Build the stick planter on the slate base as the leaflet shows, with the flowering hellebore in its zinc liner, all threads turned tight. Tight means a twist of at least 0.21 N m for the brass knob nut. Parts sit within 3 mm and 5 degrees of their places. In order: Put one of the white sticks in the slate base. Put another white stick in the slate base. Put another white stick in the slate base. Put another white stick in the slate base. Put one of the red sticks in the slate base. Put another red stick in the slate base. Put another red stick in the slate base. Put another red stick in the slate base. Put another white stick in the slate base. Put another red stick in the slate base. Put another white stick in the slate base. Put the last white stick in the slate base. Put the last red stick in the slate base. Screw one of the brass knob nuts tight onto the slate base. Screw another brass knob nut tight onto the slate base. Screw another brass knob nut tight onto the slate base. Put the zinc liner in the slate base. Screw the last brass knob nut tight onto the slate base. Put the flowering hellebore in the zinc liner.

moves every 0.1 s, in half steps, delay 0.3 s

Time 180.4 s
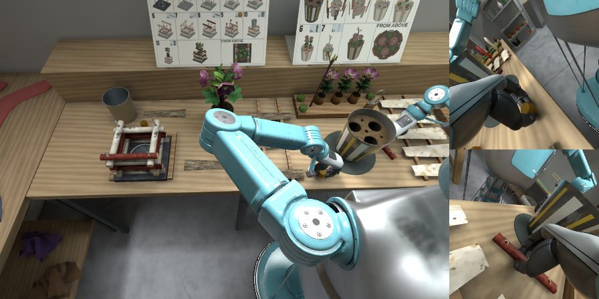C559 R652695374497600498409496459016t516532624i521563625m504563625e707624331 L587694342500600499400500496021t515472624i524437625m506435625e496622336

R523414489 L499418502e491440501
R536392482t500509498i500494498 L501392498t502480494i498510497m500511496
R545382479 L501376498t502477492i498512496m500512495
R548378478 L500374500500500500500t502475491i498513496m500513495
R546378476e527456463 L500378500t502473490i498514495m500514494
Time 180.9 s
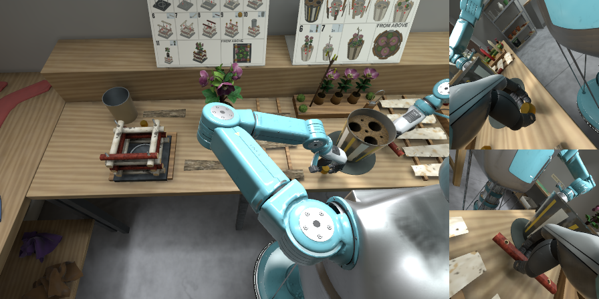C559 R655685373497600498409496459016t516532624i521563625m504563625e711618329 L587684342500600499400500496021t515472624i524437625m506435625e494615336

R544382469e526458460 L500386500m500515494
R531410441e534472444 L502412501
R509444412 L500442500
R465472410 L500470500
R427490422 L500490500
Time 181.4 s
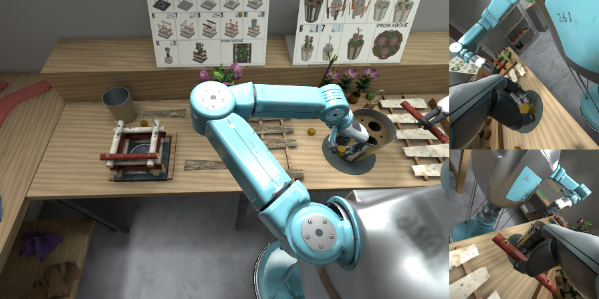C559 R668650365497600499409497459016t515532624i521563625m504563625e722606314 L587649342500600500400500496020t515471624i524438625m507435625e492596333

R423498446
R444502466499498502500
R472502484
R491500495499500502500
Lt504473490i498512496
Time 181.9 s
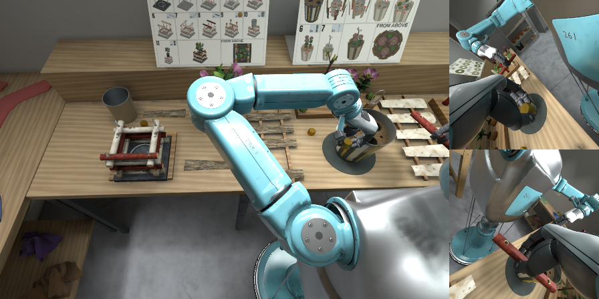C559 R657645346498600499409497459016t515532624i521563625m504563625e725606308 L587644342500600500400500496020t514471624i524438625m507435625e492594332

hold
hold
B500504500
B500509500
B500516500
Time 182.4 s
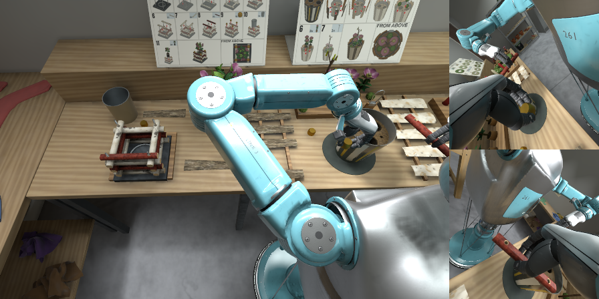C559 R654645344497600499409496458016t515532624i521563625m504563625e725606308 L587644342500600500400500496020t515471624i524438625m507435625e492594332

B500523500
B500529500
B500534500
B500540500
B500545500
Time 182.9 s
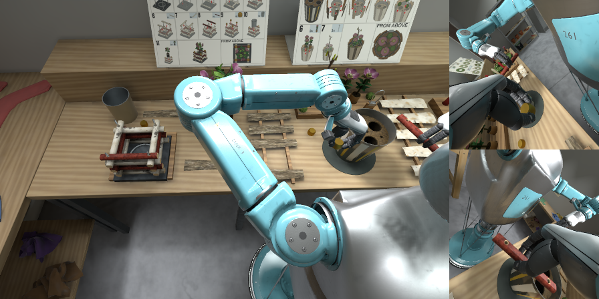C559 R646645344496600499409496458016t515532624i521563625m504563625e718606308 L579644341500600500400500496020t515471624i524438625m507435625e485594332

B500550500
B499554500
B499558500
B500561500
B500564500
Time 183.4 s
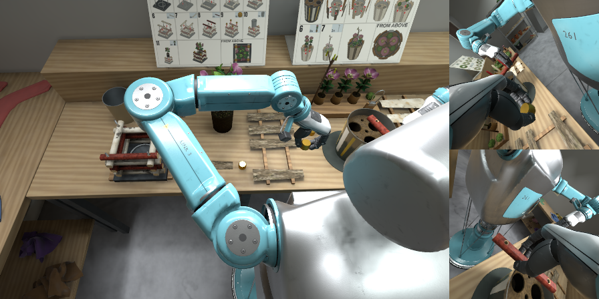C559 R617645343496600498409496458016t515532624i521563625m504563625e689606307 L551644341500600500400500496020t515471624i524438625m507435625e456594331

B500567501
B500569501
B500570500
B500570500
B500570500
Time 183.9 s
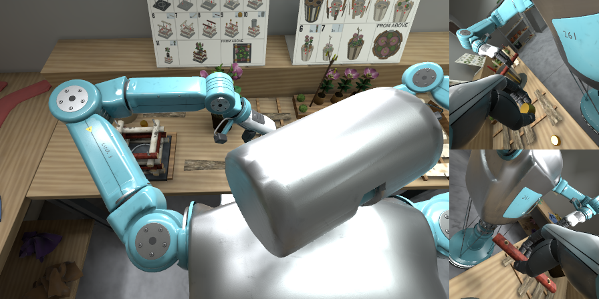C559 R581645342496600499409496458016t515532624i521563625m504563625e652606306 L514644339500600500400500496020t515471624i524438625m507435625e419594330

B499570500
Lt505473490m499516493 B499569500
B500567500
B500564500
B500561500
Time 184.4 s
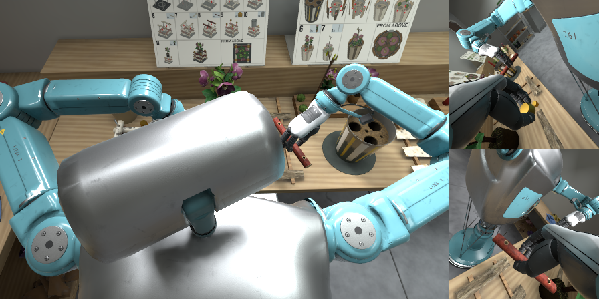C559 R545645340497600498409496458016t515532624i521563625m504563625e620606305 L478644338500600500400500496020t515471624i524438625m507435625e387594329

B500558500
B500555500
B500550500
B500545500
B499540500
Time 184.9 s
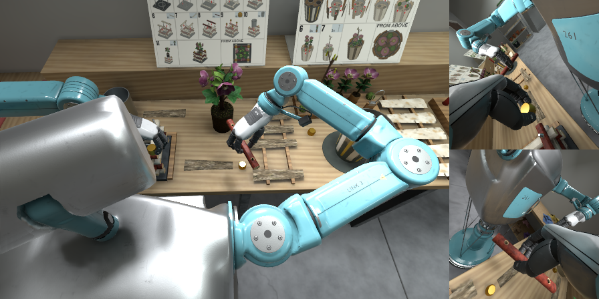C559 R507645339497600499409496458016t515532624i521563625m504563625e579606303 L441644336500600500400500496020t517472624i524438625m507436625e346594327

B499534500
B500528500
B500522500
B500516500
Lt502473490 B500509501
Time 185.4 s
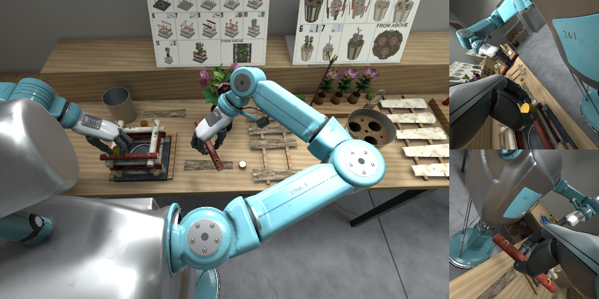C559 R487645338497600499409496458016t515532624i521563625m504563625e560606303 L421644335500600500400500496020t517472624i524438625m507436625e327594326

hold
hold
hold
hold
hold
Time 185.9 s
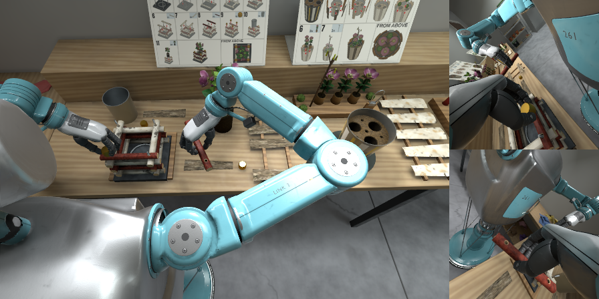C559 R481645338497600499409496458016t515532624i521563625m504563625e553606303 L415644335500600500400500496020t516472624i524438625m507436625e320594326

hold
hold
R482502509500514500500 L482502504
R461502521500532500500 L456504511
R438504532500552500500 L428506518
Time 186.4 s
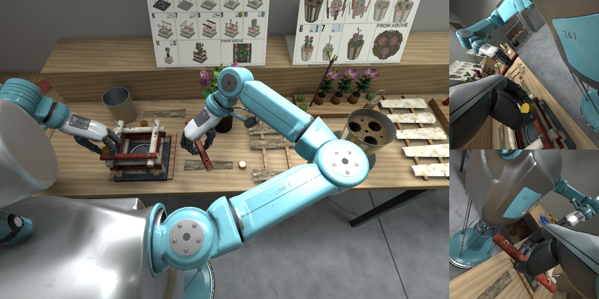C559 R482645338497600499409496458016t515532624i521563625m504563625e553606303 L415644335500600500400500496020t516472624i524438625m507436625e320594326

R424506544500568500500 L408508524
R414508547502576501500 L394510525e431526430
R412508548502578501500 L390510526e442522429
R412506546501576503500 L396510526e452518435
R415506545501572503500 L408510524
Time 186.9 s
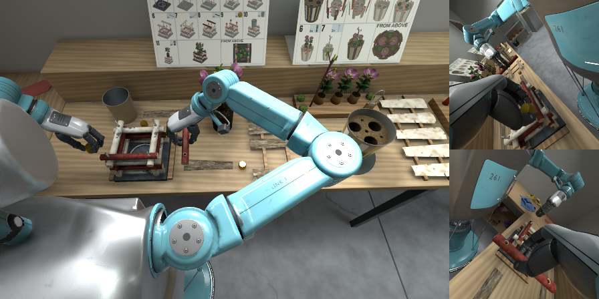C559 R468646346497600499400497500016t515532624i521563625m504563625e551605307 L398646340500600500400500496020t516472624i524438625m507436625e309599317

R417506546502572501500 L428506518
R414506547504574501500e412472580 L451504513
R412506548504578501500e390472583 L472502507
R411506550504580501500e367476580
R411506550504578501500e359482568 Lt501473490
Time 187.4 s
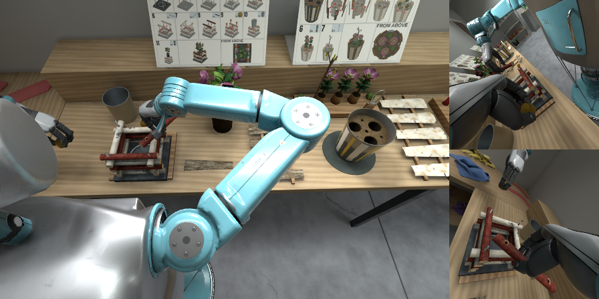C559 R442649360498600502427497568016t515532624i521563625m504563625e533597327 L373648346501600500400500496020t516472624i524438625m507436625e296605300

R414506549502576501500
R430506539503562499500
R449504527503544499500
R472502514502526501500
R490500505502510501500
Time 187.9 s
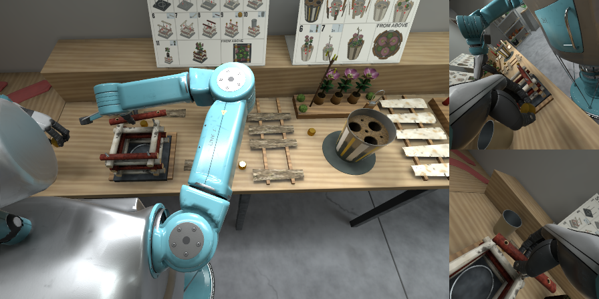C559 R422650371499600503481497598016t515532624i521563625m504563625e504593342 L372648346500600499400500496019t515472624i524439625m507436625e296605300

hold
hold
hold
R502502501
R501510503501502498500
R499518502
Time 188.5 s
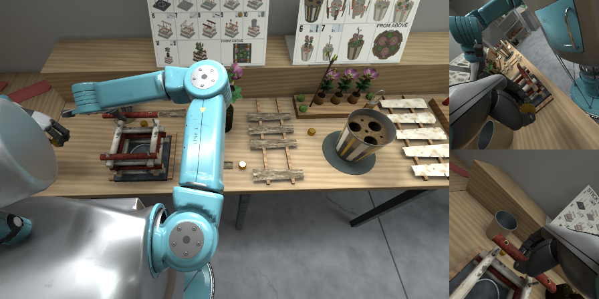C559 R416651374500600504497496600016t515532624i521563625m504563625e490594344 L372648346500600500400500496019t515472624i524439625m507436625e296605300

R499522502
R501524503
R500528500
R500530500t500507498i500497499m500498499
R500534500t500502500i500499500m500499500
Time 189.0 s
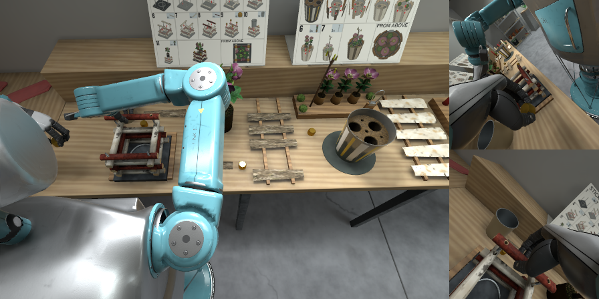C559 R417655375501600504497496600016t515532624i521563625m504563625e490597345 L372648346500600500400500496019t515472624i524439625m507436625e296605300

R500532500t500499500i500501500m500501500
R500520500t500499500i500502500m500502500
R500506500t500498500i500502500m500503500
Rt500498500i500503500m500503500
Rt500497500
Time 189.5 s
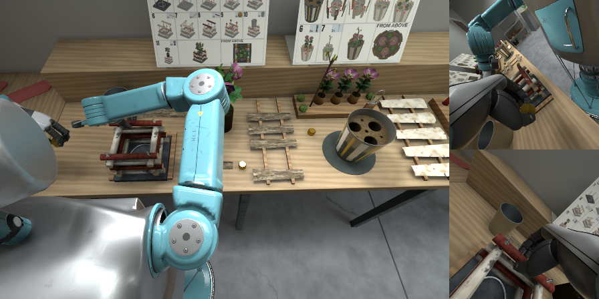C559 R417663375501600504498496600019t515530625i521564625m504564625e489601346 L372648346500600500400500496019t515472624i524439625m507436625e296605300

R500500500498500499500t500497500m500502500
hold
Ri500501500
R500494500 L506500500
R504474499 L526500498
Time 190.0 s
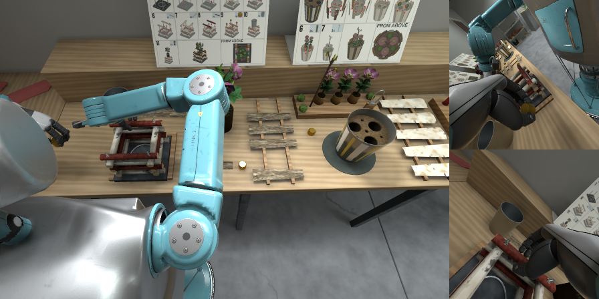C559 R417663375501600504498496600026t515526625i521567625m504568625e489601346 L372648346500600500400500496019t515472624i524439625m507436625e296605300

R511448499 L551500494
R522420497 L582500490
R534400493e537444485 L604502487
R543390491e544436477 L610506487e554482571
R543386491e544440475 L601510488t503473490i497511497e556478565
